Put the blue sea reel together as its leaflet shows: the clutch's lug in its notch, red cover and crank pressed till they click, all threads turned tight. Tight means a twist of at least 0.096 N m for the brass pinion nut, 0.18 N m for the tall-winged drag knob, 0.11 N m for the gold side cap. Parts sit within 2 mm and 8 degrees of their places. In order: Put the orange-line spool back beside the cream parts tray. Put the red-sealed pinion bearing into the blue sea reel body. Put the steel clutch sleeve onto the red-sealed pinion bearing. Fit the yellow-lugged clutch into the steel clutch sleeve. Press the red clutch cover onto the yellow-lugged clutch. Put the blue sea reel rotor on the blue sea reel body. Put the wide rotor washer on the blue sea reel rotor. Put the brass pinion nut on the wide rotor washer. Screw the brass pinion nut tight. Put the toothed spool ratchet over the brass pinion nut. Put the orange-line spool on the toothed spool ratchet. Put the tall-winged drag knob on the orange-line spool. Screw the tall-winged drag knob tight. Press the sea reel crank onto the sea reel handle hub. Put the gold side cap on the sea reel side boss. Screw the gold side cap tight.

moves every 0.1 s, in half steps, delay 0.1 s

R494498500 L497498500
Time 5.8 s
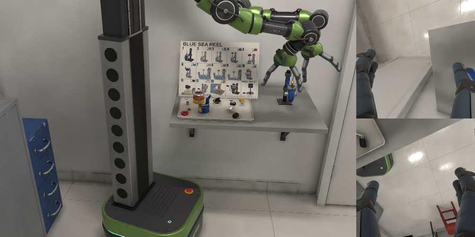C527 R608645612500600500592500461126t500425646i512574647m488574647e540564602 L656642636544588481419548535126t500575645i512426647m488426647e566579675

R494492500e507486499 L497492500
R494478500e506472497 L497478500e506474497
R496460498e504456499 L497460500e506458497
R494450500e504446499 L496450498e506448497
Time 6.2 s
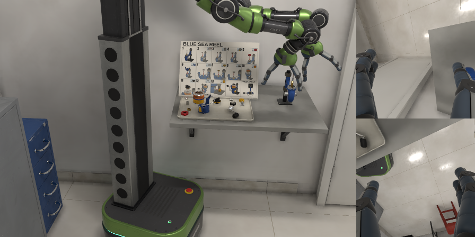C527 R608642612500600500592500461126t500425646i512574647m488574647e540562602 L656639636544588481419548534126t500575645i512426647m488426647e566576675

R493450498e507442499 L494450500e506446497
R493462498e507454499 L494464500e506458497
Re507470499
hold
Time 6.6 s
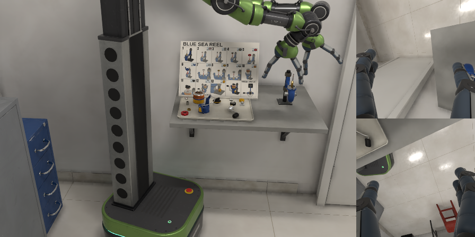C527 R607636612500600500592500461126t500425646i512574647m488574647e540555602 L656633637544588481419548534126t500575645i512426647m488426647e566570675

L499496499
hold
hold
hold
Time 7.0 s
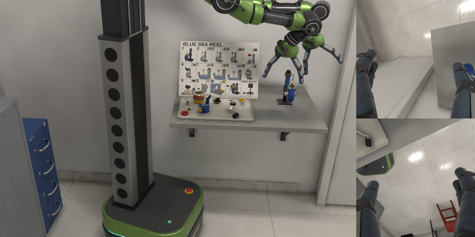C527 R608636612500600500592500461126t500425646i512574647m488574647e540555602 L656632636544588481419548534126t500575645i512426647m488426647e566570675

hold
hold
R494498500
hold
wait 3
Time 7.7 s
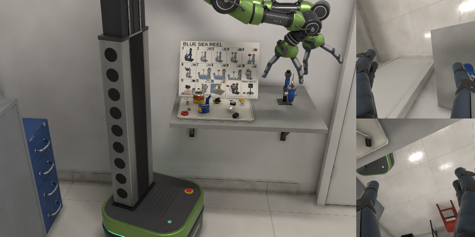C527 R608636612500600500592500461126t500425646i512574647m488574647e540555602 L656632636544588481419548534126t500575645i512426647m488426647e566570675

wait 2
R483512499500498500500t500504500i500496500m500496500 L493498501499500499500
R470530497500494500500t500512500i500488500m500488500 L487498504499500496500
R451554496501490501500 L481498506497500494500
R434570496501486501500t500511499i500490499m500490499 L473496509496500493500
R410592496503482503500t500504500i500498500m500498500 L465494513495500491500
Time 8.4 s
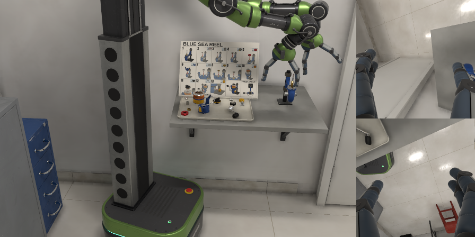C527 R602643612499600500594501465106t500438646i512561647m488561647e536561602 L654632637546586480421550534126t500575645i512426647m488426647e562573677

R390606495501480504500t500517502i500487502m500487502 L457492515496500490500
R374612493503478506500t500505501i500496501m500496501 L450492519495500488500
R367612491503476506500t500514501i500489501m500489501 L445490520495500488500
R362606491504474504500t500493498i500504498m500504498 L441490522495500488500
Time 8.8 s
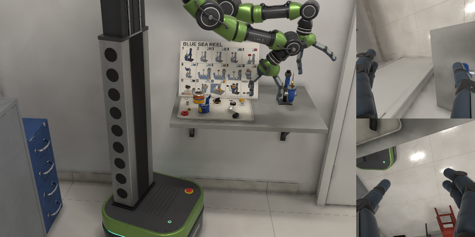C527 R585659611496600501597504475089t500448647i512554648m488554648e521575601 L648631640551583478423555533126t500575645i512426647m488426647e552581681

R356600491505474506500 L437488523495500488500
R350594491505474506500i500506499m500506499 L431488525495502491500
R346586489505472506500 L427488529495502491500
R342576488505472506500 L421490532496500493500
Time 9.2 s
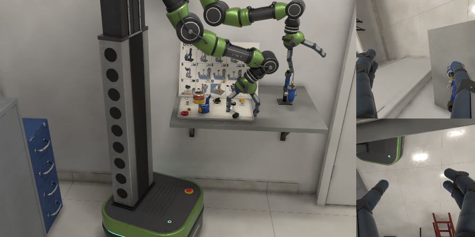C527 R562676609493600503599508490098t500442645i512557647m488557647e502586601 L638629643556579475427561531126t500575645i512426647m488426647e539588686

R339568487505470506500 L415494535496500493500
R335558486507468507500 L409496537
R332550486508466506500 L403500540497500497500
R329538483508464506500 L392506545
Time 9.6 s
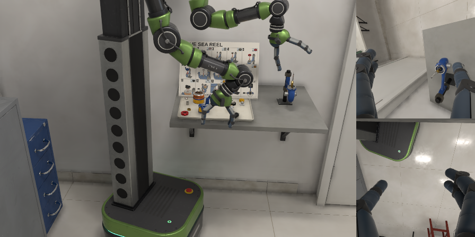C527 R535688606488599505599511509100t500441645i512558647m488558647e480593600 L624628649558577473429564530126t500575645i512426647m488426647e524593693

R328528481510462505500 L382516549500500503500
R334512479510458505500 L369532555502502509500
R344500478511456503500 L359546559505502514500
R366486479513456502500 L356562562508500517500
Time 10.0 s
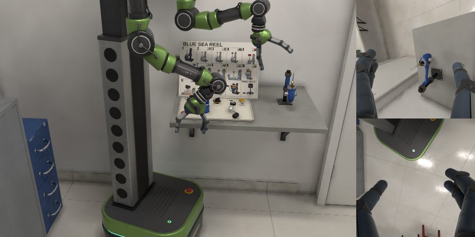C527 R507692603484598508594513531100t500441645i512558647m488558647e456594598 L604632657556578473428562530126t500575645i512426647m488426647e504594701

R391476478511458500500 L357572560509500522500
R419468480510460499500 L362582559510500526500
R440466482509462498500 L364586559512500527500
R461464484507464496500 L366590558513500529500
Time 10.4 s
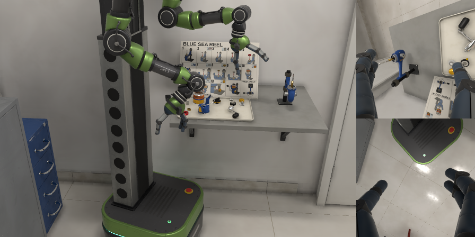C527 R489688599482598510584510554100t500441645i512558647m488558647e439591596 L579644667546586477421551533126t500575645i512426647m488426647e487592709

R475462485506466495500 L366592558513500532500
R488462487506468495500 L366590558513500532500
R495462488504470496500 L366590561513500532500
R503462489503472494500 L363586561513500532500
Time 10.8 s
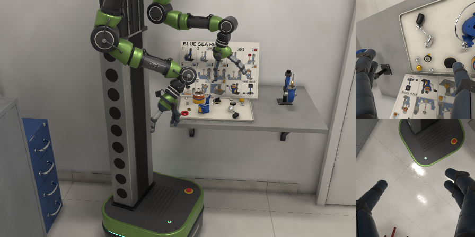C527 R485682596483598511571505570100t500441645i512558647m488558647e431588595 L557660676530594484413534536126t500575645i512426647m488426647e476588714

R509460489502474493500 L363582561514500533500
R515462489502476493500 L360576561514500533500
R520462490502476493500 L359572562514500533500
R523462490502476493500 L356566565513500532500
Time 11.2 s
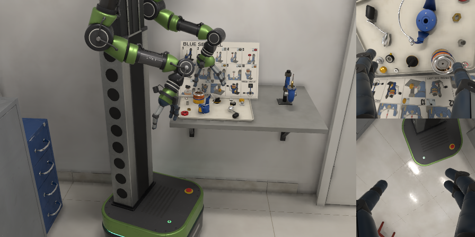C527 R487676595485598510560501580100t500441645i512558647m488558647e427587594 L533674687512599491409515538126t500575645i512426647m488426647e468584717

R523462490502478493500 L354560566514500530500
R524462491502478493500 L351554566516500532500
R527462491499480493500 L350548567516500532500
R530462491499480493500 L348542568514500533500
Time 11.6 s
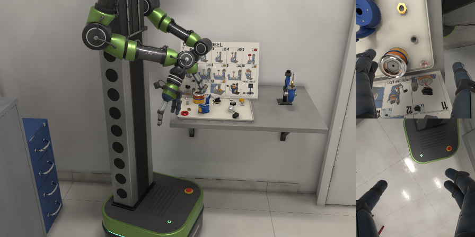C527 R491669593487599509549498587100t500441645i512558647m488558647e425586594 L508684697494600499408495538126t500575645i512426647m488426647e462580720

R530464491499480493500 L353534567513498532500
R524470494500484494500 L374528555512498527500m500515507
R516478496499490496500 L405524541509498524500
R510484499497494497500 L429522532509500524500m500536522
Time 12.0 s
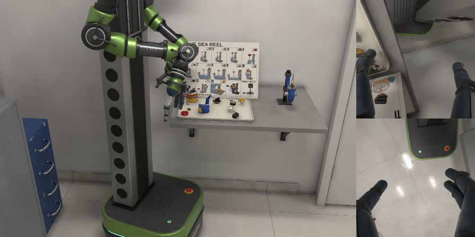C527 R495664591490599508540497592100t500441645i512558647m488558647e425586594 L486688706484599503409484538126t500575645i512426647m488393624e454574721

R510486502499494499500 L441524527510498526500m500544527
R511488500499494499500 L448524520510496529500m500551529e532522503
R514488501499494499500 L461516517509496524500m500528512e548520546
R514488498499494499500 L458504519508498520500m500501500
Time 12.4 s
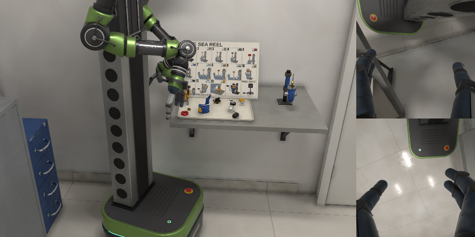C527 R496661591491599507536497593100t500441645i512558647m488558647e425586593 L476691711476597507411475537126t500575645i512426647m488434649e455575721

R517480495499492496500 L425502534509498522500m500490497
R521472494499488496500 L386500547510498526500m500489496
R524464491499484493500 L357494560513498529500
R527462491497482494500 L347488567514500530500
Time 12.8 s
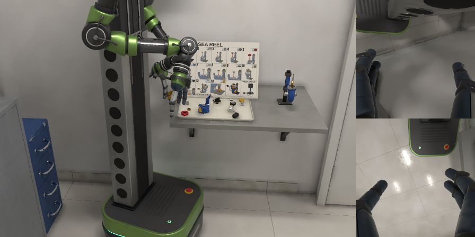C527 R500658591493600506531497595100t500441645i512558647m488558647e425586593 L462691717463592512414462535126t500575645i512426647m488428647e454574725

R530460491496484493500 L346480568514500530500
R531460493496484493500 L345474571514500530500
R530460491496484493500 L348466568514500530500
R529460493495484494500 L354462566513500529500
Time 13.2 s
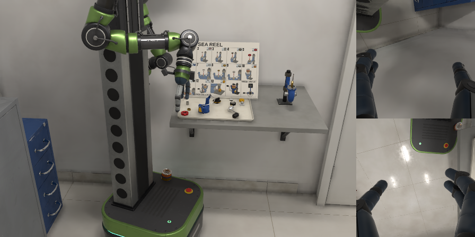C527 R505651589496600503522497598100t500441645i512558647m488558647e426586593 L435688729448583519422445531126t500575645i512426647m488426646e450570725

R520472492 L395468548509500522500
R512484495 L441480527
hold
hold
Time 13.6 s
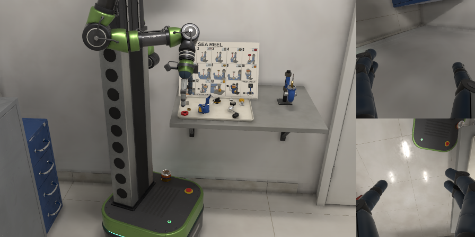C527 R507647588498600501516499599100t500441645i512558647m488558647e426586593 L418683736439576522429435528126t500575645i512426647m488426646e448568726

hold
hold
hold
R510492499499496499500 L471488513504498507500
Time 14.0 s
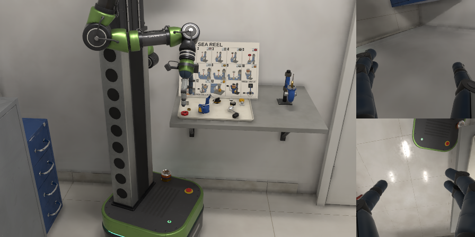C527 R508647588498600501516499599100t500441645i512558647m488558647e426586593 L418683736439576522430435528126t500575645i512426647m488426646e448568726

R517484498499492499500 L444476524505498514500
R520482495500492497500 L431470531506498516500
R514484495499492499500 L441474527505500514500
R509490498 L461482517
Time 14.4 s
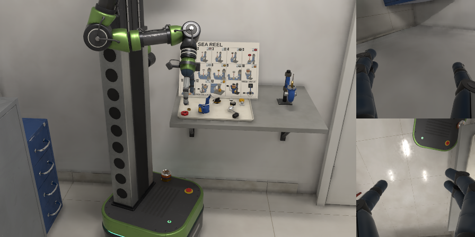C527 R510644588499600501512499599100t500441645i512558647m488558647e427587593 L410679740434571524434430526126t500575645i512426647m488426646e447567727

hold
hold
hold
hold
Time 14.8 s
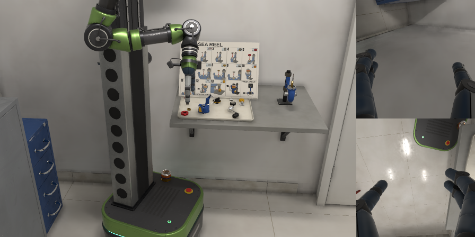C527 R511643588500600500511500599100t500441645i512558647m488558647e428587593 L406678741432569525436427525126t500575645i512426647m488426646e446567727

R501500499
hold
L503500500
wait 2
B500500501
B500499506
B499497512
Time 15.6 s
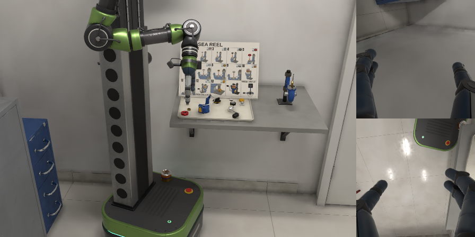C527 R511643588500600500510500600100t500441645i512558647m488558647e428587593 L405678741432569524436427525126t500575645i512426647m488426646e446567727

B499495518
B499494525
B499492531
B499491537
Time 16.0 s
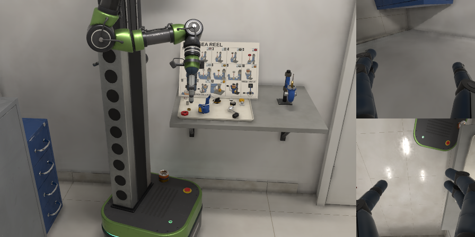C527 R514643589500600500503500600100t500441645i512558647m488558647e431587588 L398678734430569519434427520126t500575645i512426647m488426646e439567723

B498490542
B498489548
B498487553
B498486558
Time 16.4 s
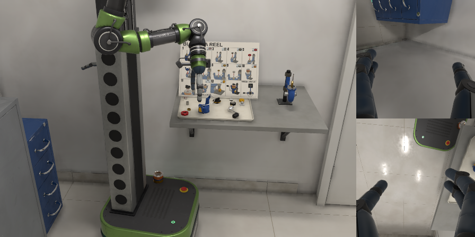C527 R521643592500600500488500599100t500441645i512558647m488558647e439587579 L385678719428569509432427510126t500575645i512426647m488426646e428567714

B498485562
B498484566
B498483570
B498482574
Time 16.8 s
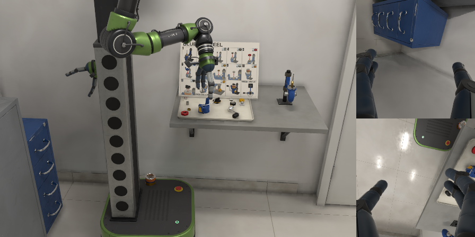C527 R530643598500600500469500595100t500441645i512558647m488558647e452587569 L371678695428569494431427497126t500575645i512426647m488426646e414567699

B498481577
B497480579
B497480581
B498480583
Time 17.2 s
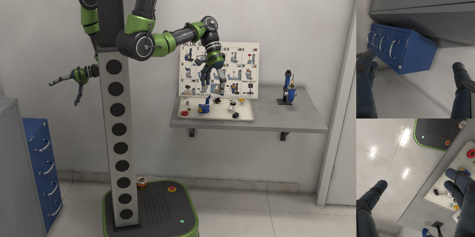C527 R538643607500600500447500585100t500441645i512558647m488558647e469587560 L361678663431569477434428480126t500575645i512426647m488426646e401567677

B498480584
L504498502 B498480584
B497480584
B497479584
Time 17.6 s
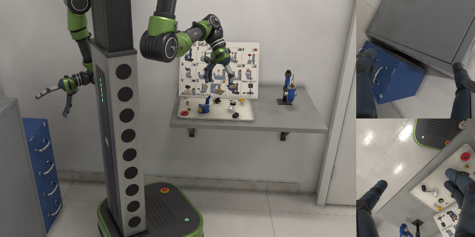C527 R544643619500600500427500568100t500441645i512558647m488558647e490587556 L359678628439569460441428464126t500575645i512426647m488426646e394567652

B498479583
B498480582
B498481580
B498481578
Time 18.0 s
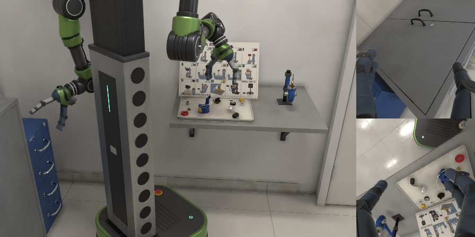C527 R548643633500600500411500545100t500441645i512558647m488558647e510587557 L367678590453569445454428449126t500575645i512426647m488426646e394567626

B498482575
B497483571
B497484568
B498484564
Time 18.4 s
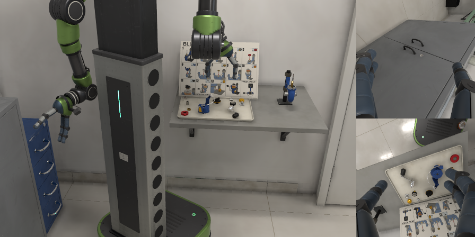C527 R548643643500600500404500528100t500441645i512558647m488558647e528587562 L378678566464569437464427441126t500575645i512426647m488426646e399567604

B498485560
B498487555
B498488550
B499489544
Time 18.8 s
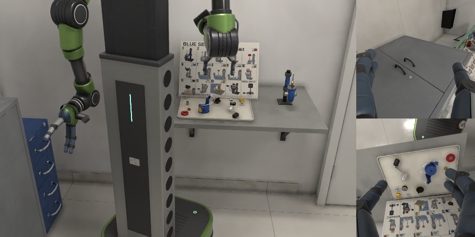C527 R546643651500600500401500511100t500441645i512558647m488558647e540587568 L392678547475569432475428436126t500575645i512426647m488426646e406567587

B499491539
B499492533
B499493527
B499495521
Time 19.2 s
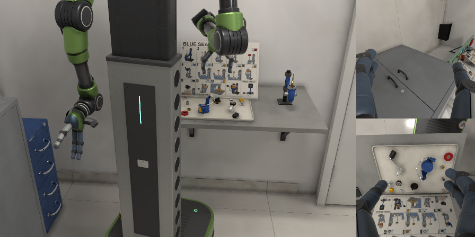C527 R544643656500600500400500501100t500441645i512558647m488558647e547587573 L402678537482569430482427434126t500575645i512426647m488426646e412567578

B499497515
B499498509
hold
hold
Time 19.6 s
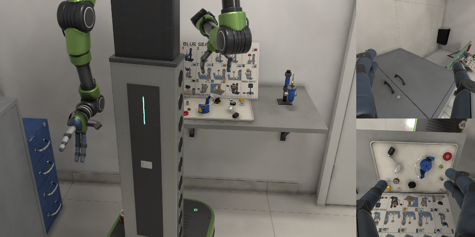C527 R544643658500600500400500497100t500441645i512558647m488558647e549587575 L405678534485569429484427433126t500575645i512426647m488426646e414567576

hold
hold
hold
hold
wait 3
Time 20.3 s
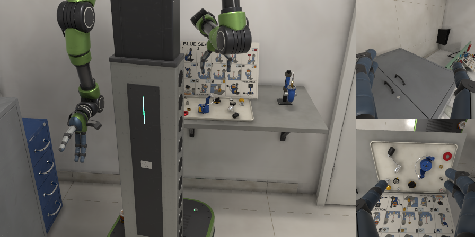C527 R544643658500600500400500497100t500441645i512558647m488558647e549587575 L405678534485569429484427433126t500575645i512426647m488426646e414567576

R487504512500498503500
R473506524503498506500
R453510540504496510500
R437512552505494514500
R415512564505492517500
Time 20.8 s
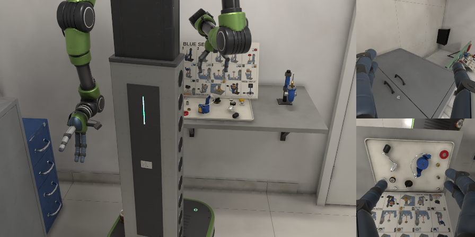C527 R538644662496600501400496496100t500441645i512558647m488558647e549589580 L405678534485569429484427433126t500575645i512426647m488426646e414567576

R396510571505490520500
R381508571505490523500
R374504567503490524500
R369500561503490524500
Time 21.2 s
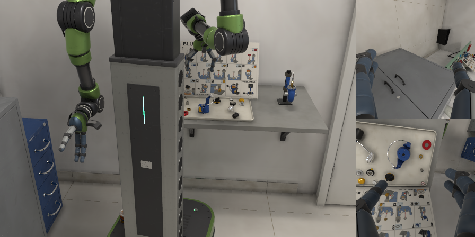C527 R521646673485599503402486490100t500441645i512558647m488558647e547593593 L405678534485569429484427433126t500575645i512426647m488426646e414567576

R366494552500490524500
R364490544500490524500
R363486537499490523500
R367482527499490523500
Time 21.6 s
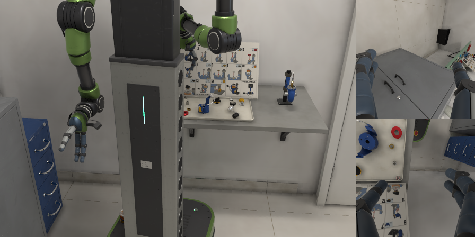C527 R495645682471596502405472484100t500441645i512558647m488558647e542594606 L405678534485569429484427433126t500575645i512426647m488426646e414567576

R375480520498490521500
R392482512496492517500
R412484508497492514500
R435486503497494511500
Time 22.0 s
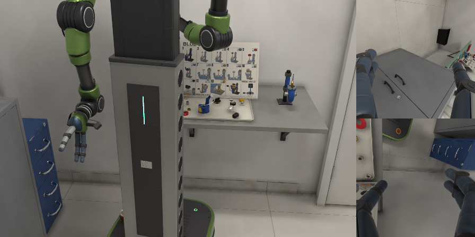C527 R477642684462593499409463480100t500441645i512558647m488558647e535594615 L405678534485569429484427433126t500575645i512426647m488426646e414567576

R456490502
R476492500
R490496501
hold
